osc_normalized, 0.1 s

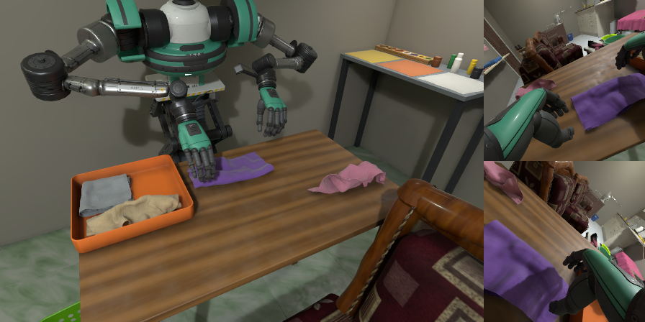R 485 -117 51, 6 0 -100, 100 3 6, 77, tips 15 1 124, 21 93 125, 4 93 126, -13 92 122, -27 91 109. L 424 116 87, 10 -26 -96, -99 0 -11, 29, tips 15 -25 124, 21 -69 125, 4 -69 125, -13 -70 122, -27 -72 109. Base. Camera 1140 -333 541, -73 38 -56, 46 89 1

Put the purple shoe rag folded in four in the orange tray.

[-0.002, 0.011, 0.031, -0.012, 0.007, 0.086, -0.46, 0.000, 0.035, 0.010, 0.000, -0.026, 0.006, 0.000, -0.020, 0.003, 0.000, -0.007, 0.000, 0.000, 0.000, 0.000, 0.000, 0.000, 0.000, 0.000, 0.000, 0.000, 0.39, 0.000, 0.000, 0.000, 0.000, 0.000, 0.000, 0.000, 0.000, 0.000, 0.000, 0.000, 0.000, 0.000, 0.000, 0.000, 0.000, 0.000, 0.000]
